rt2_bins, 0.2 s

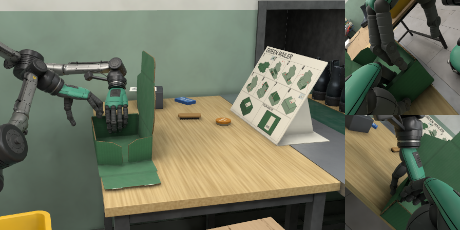R 409 60 831, 22 4 -97, 97 6 23, 69, tips 15 6 125, 21 91 126, 4 88 125, -12 89 122, -27 89 109. L 498 70 780, -2 -8 -100, 32 94 -8, 7, tips 16 -40 123, 20 -62 126, 4 -60 125, -12 -59 121, -27 -61 109. Base. Camera 231 -1189 1211, 34 89 -29, 93 -36 0

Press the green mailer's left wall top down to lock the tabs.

0 128 129 138 128 128 128 114 128 128 128 128 128 127 128 128 128 128 128 128 128 128 128 128 128 128 128 128 128 229 126 135 130 129 127 129 128 131 129 128 130 129 128 131 129 128 128 128
